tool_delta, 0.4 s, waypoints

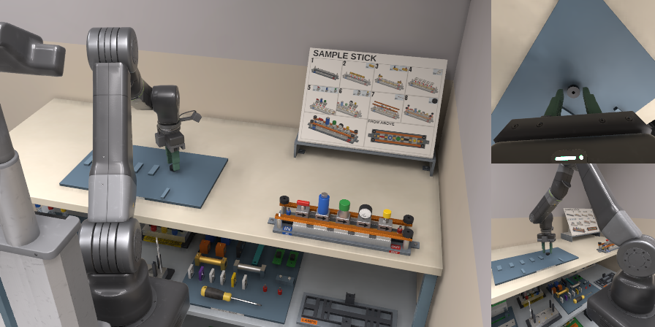R -235 896 1401, 0 100 0, 48 0 -88, 37. Base. Camera 933, -1 54 84, 100 1 0

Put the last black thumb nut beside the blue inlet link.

R500501512 B500500500
